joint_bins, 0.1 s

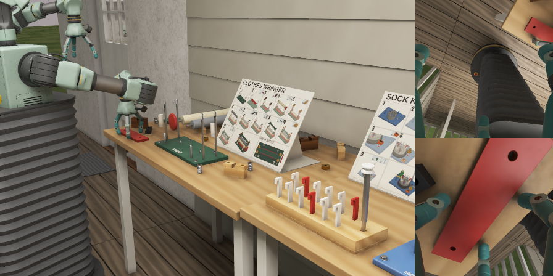R joints 70 23 -81 96 -146 114 48, 490 -77 21, 0 0 -100, -97 24 0, 96, tips 0 -56 147, 49 28 147, -48 28 147. L joints 126 39 -99 100 -103 123 -32, 450 201 358, 0 0 -100, 64 -77 0, 142, tips 0 82 147, 71 -41 147, -71 -41 147. Torso joints 322. Base. Camera -772 -1652 566, 72 63 -28, 65 -76 -3

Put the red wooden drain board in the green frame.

128 128 127 127 129 126 130 173 128 128 128 128 128 128 128 128 128 128 128 128 128 128 128 128 255 128 128 128 128 128 128 128 128 128 129 128 128 128
